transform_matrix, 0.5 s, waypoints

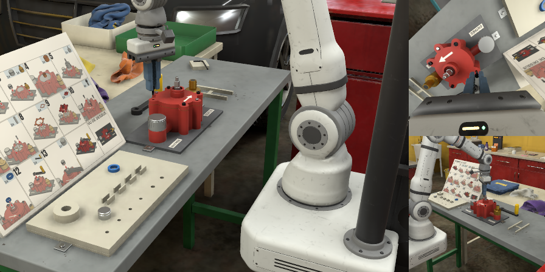R 502 -66 110, -1 0 -100, 48 88 -1, 9. Camera -94 989 558, 35 -83 -44, -92 -40 1
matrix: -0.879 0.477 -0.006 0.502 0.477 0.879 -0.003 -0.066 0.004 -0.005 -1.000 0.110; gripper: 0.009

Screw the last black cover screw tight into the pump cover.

matrix: -0.901 0.434 0.001 0.503 0.434 0.901 -0.006 -0.070 -0.004 -0.005 -1.000 0.101; gripper: 0.000
